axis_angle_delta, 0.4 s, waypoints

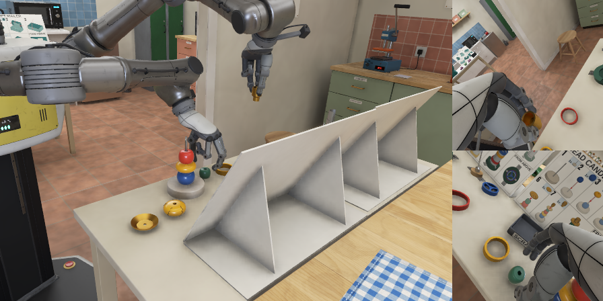R 575 244 52, 0 0 -100, 100 0 0, 56, tips 13 15 134, 26 87 135, 7 86 135, -11 43 71. L 652 375 249, 1 0 -100, 72 -69 0, 20, tips 15 -28 134, 26 -64 136, 7 -64 134, -11 -47 60. Base. Camera 1055 -493 473, -45 80 -40, 86 51 5

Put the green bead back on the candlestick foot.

right position: 0.1 0.1 -1.1; rotation: 0.48 -0.78 0.41 0.1; gripper: 4.6; thumb: 0.1 0.5 0.0; index: 0.0 -0.5 0.0; middle: 0.0 -0.5 0.0; ring: 0.0 0.0 -0.1
left position: 0.0 0.0 0.0; rotation: 1.00 -0.06 0.04 0.1; gripper: 0.6; thumb: -0.5 -1.4 -0.4; index: -0.2 0.7 -0.3; middle: -0.1 0.5 -0.2; ring: 0.0 0.1 0.0
base: 0.0 0.1 0.1
